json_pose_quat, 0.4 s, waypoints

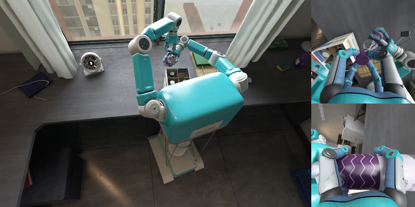R 486 -34 926, -48 82 -32, -15 -43 -89, 71, tips 0 -46 122, 38 0 122, 0 39 122, -42 0 122. L 452 -16 1096, 0 0 -100, 98 20 0, 24, tips 0 18 123, 20 0 123, 0 -20 123, -17 0 122. Base. Camera -351 424 1930, 46 -21 -87, -35 -94 4
{"right": {"position": [0.486, -0.034, 0.926], "rotation": [0.528, -0.808, -0.074, 0.251], "gripper": 0.071, "thumb": [0.000, -0.046, 0.122], "index": [0.038, 0.000, 0.122], "middle": [0.000, 0.039, 0.122], "ring": [-0.042, 0.000, 0.122]}, "left": {"position": [0.452, -0.016, 1.096], "rotation": [0.001, -0.634, -0.774, 0.001], "gripper": 0.024, "thumb": [0.000, 0.018, 0.123], "index": [0.020, 0.000, 0.123], "middle": [0.000, -0.020, 0.123], "ring": [-0.017, 0.000, 0.122]}, "base": [0.000, 0.000, 0.000]}

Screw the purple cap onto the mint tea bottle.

{"right": {"position": [0.451, -0.007, 0.943], "rotation": [0.559, -0.719, 0.067, 0.407], "gripper": 0.057, "thumb": [0.000, -0.033, 0.121], "index": [0.019, 0.000, 0.117], "middle": [-0.002, 0.021, 0.118], "ring": [-0.022, 0.000, 0.119]}, "left": {"position": [0.447, -0.047, 1.097], "rotation": [-0.003, -0.479, -0.878, 0.001], "gripper": 0.009, "thumb": [0.001, 0.001, 0.114], "index": [-0.007, 0.001, 0.107], "middle": [0.004, 0.005, 0.109], "ring": [0.004, 0.000, 0.110]}}
